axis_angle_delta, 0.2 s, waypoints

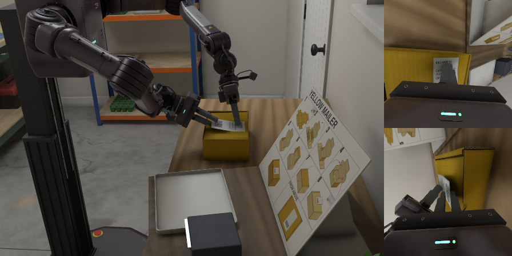R 515 -21 100, 88 2 -47, -47 -2 -88, 12. L 598 -11 97, 22 -51 -83, 2 -85 53, 0. Base. Camera 640 -1331 728, -14 89 -44, 99 12 -5

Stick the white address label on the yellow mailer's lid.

right position: -0.6 0.0 0.4; rotation: -0.34 0.94 -0.09 0.1; gripper: 1.2
left position: 0.0 0.1 -0.2; rotation: 0.97 0.23 -0.02 0.1
base: 0.0 0.0 0.0
